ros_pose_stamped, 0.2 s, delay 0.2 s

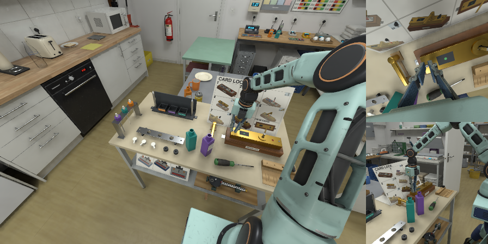R 558 33 91, 0 0 -100, -10 -100 0, 17. Base. Camera -5 159 681, 65 20 -73, 30 -95 0
pose: {position: {x: 0.5577, y: 0.0331, z: 0.0910}, orientation: {x: -0.999, y: 0.049, z: 0.000, w: 0.001}}
gripper: {position: 0.0170}
base: {forward: 0.0000, left: 0.0000, turn_left: 0.000}

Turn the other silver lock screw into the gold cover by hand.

pose: {position: {x: 0.5565, y: 0.0337, z: 0.0931}, orientation: {x: -0.999, y: 0.049, z: 0.000, w: -0.001}}
gripper: {position: 0.0172}
